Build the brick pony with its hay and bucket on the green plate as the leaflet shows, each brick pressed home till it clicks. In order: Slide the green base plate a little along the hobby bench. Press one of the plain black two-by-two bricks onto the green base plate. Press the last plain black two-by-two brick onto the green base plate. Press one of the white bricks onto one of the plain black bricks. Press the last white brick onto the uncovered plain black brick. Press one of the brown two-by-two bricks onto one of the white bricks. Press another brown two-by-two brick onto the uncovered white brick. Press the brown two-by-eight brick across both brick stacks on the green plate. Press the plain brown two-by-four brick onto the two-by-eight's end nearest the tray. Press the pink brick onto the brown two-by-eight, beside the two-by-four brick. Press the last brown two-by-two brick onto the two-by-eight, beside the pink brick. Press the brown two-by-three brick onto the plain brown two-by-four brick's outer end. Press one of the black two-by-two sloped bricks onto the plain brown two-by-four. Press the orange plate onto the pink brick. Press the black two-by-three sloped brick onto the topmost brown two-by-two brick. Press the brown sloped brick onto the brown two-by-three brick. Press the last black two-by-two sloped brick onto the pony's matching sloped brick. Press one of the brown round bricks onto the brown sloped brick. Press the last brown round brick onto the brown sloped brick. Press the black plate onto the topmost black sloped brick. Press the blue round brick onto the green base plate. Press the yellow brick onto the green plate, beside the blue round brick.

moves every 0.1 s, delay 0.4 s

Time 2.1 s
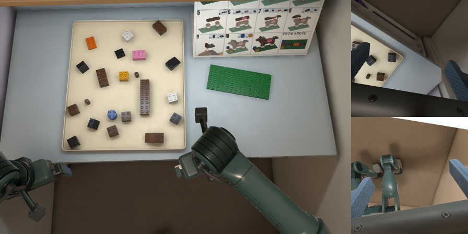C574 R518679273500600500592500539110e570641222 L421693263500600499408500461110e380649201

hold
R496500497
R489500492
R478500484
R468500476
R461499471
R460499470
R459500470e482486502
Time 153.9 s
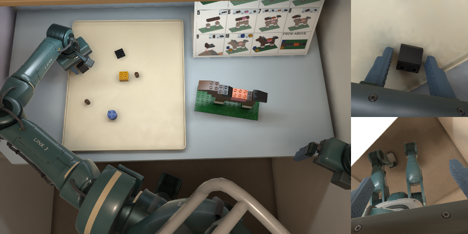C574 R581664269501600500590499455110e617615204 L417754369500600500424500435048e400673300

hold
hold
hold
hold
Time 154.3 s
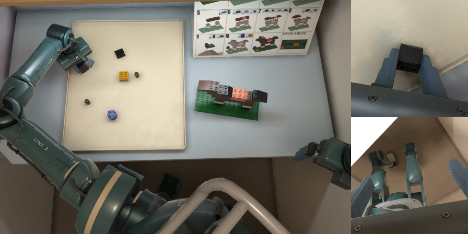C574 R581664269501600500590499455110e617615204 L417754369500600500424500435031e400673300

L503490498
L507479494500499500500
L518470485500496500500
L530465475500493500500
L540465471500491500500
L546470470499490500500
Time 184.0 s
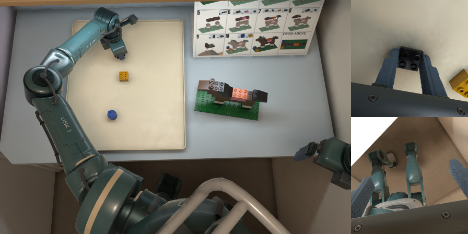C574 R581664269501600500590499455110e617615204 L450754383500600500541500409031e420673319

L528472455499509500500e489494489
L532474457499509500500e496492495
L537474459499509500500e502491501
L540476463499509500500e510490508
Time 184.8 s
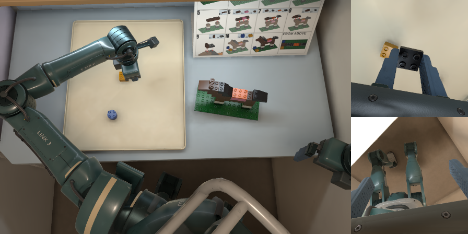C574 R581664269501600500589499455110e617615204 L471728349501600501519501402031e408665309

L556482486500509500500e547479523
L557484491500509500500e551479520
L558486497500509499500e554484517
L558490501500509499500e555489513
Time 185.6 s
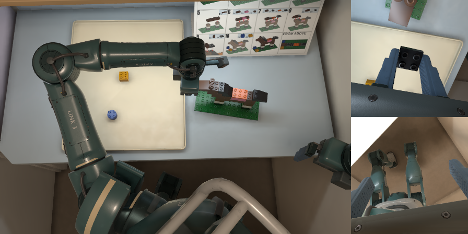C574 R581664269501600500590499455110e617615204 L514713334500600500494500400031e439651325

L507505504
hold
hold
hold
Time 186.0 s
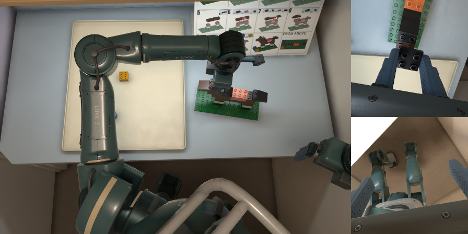C574 R582664269501600500590499455110e617615204 L535713338499600500485500401031e461651328

L499507500
L498514500
L498515500
L498511501
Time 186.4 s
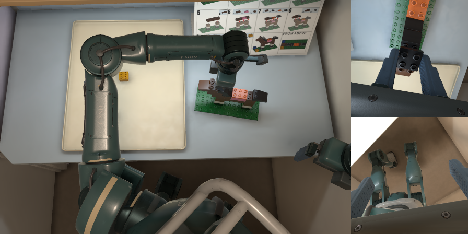C574 R581664269501600500590499455110e617615204 L536714338500600500484500401031e461651328

L499507501
L499504500
L499504500
L499505500
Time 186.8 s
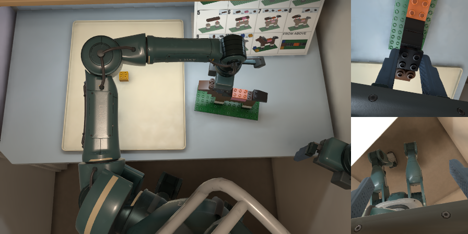C574 R581664269501600500590499455110e617615204 L535719338500600500484500401031e461654329

L499507500
L499508500500500501500
L498511500
L498512500500500502500
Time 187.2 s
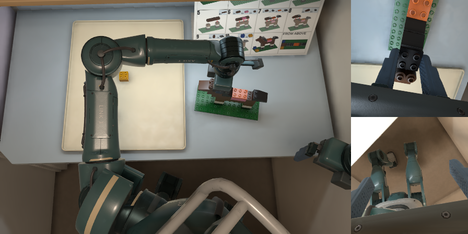C574 R581664269501600500590499455110e617615204 L535721338501600500484500401031e460655329

hold
L498510500
L499506500500500501500
L500501500
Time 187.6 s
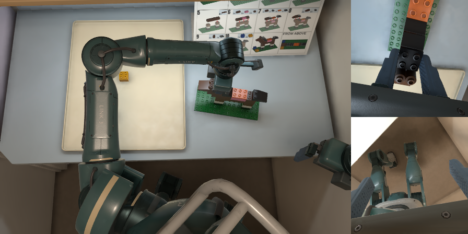C574 R581664269501600500590499455110e617615204 L535722338501600500484500401031e461655329

L500500500500500500500
hold
hold
hold
L500500500500500500510
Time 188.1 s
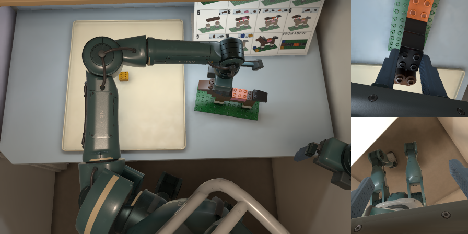C574 R581664269501600500589499455110e617616204 L535721338500600500484500401031e461655329

L500500500500500500508
hold
hold
L499495500
L497486500
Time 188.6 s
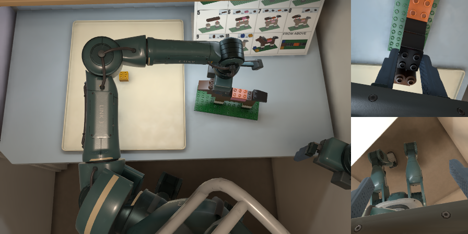C574 R581664269501600500590499455110e617615204 L535721338500600500484500401036e461655329

L485480502500499498500
L467480503499498495500e457493494
L452486504499497492509e438501490
L445495502499497490500e430509484
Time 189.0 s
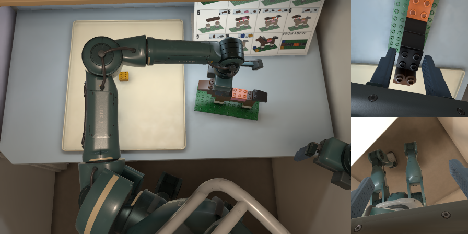C574 R581664269501600500590499455110e617615204 L535721338500600500484500401039e460655329

L444503499498497490500
L444507497498497490500
L444510496499497490500
L445512494499497490500
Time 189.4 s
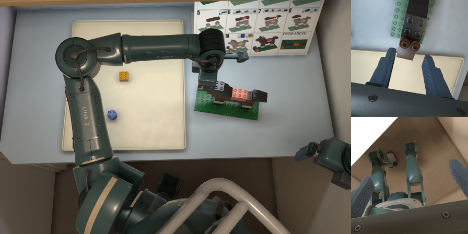C574 R581664269501600500590499455110e617615204 L519713340509600499488501401048e436654324

L446514492499497491500
L447516490499496491500
L447519489499496490500
L448520487499497490500e469527437
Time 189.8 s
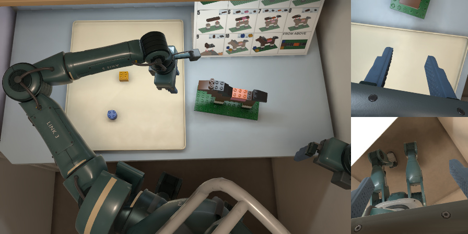C574 R581664269501600500590499455110e617615204 L495716338525597499492501400048e408665308

L449523485499497490500
L452525485500497490500
L456528485500497491500
L463531485500497493500e497516455
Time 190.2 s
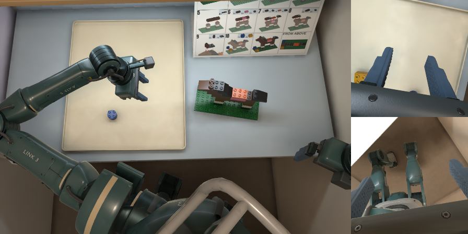C574 R581664269501600500590499455110e617615204 L475722334538593499497501400048e394674290

L473529488500498495500
L485523493500499497500
L494514498
hold
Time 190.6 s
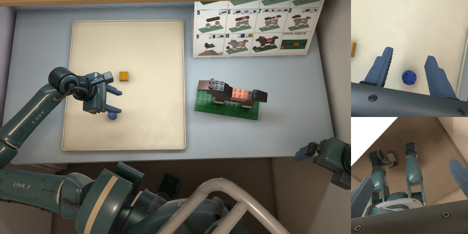C574 R581664269501600500590499455110e617615204 L453734326553585502502501400048e386685258

L500501500
hold
hold
L501508501
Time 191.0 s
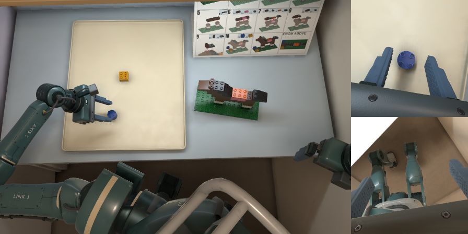C574 R581664269501600500590499455110e617615204 L447743324556583502504501400048e386686254

L501516501
L501520501
L500518500
L500512500
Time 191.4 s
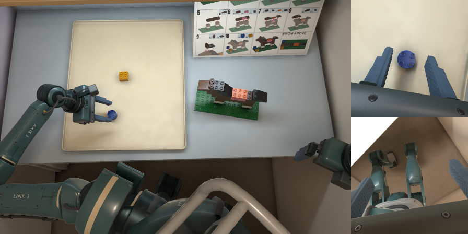C574 R581664269501600500590499455110e617615204 L447743324556583503504501400048e386686254

L500507500
hold
hold
L500500500499499500472
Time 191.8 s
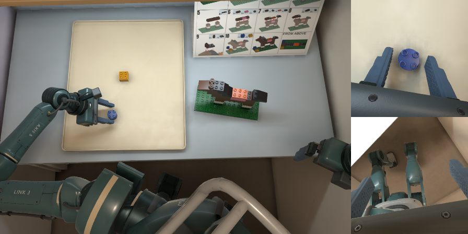C574 R581664269501600500590499455110e617615204 L447751324556583502504500400048e386686256

hold
L500500500500500500500
hold
hold
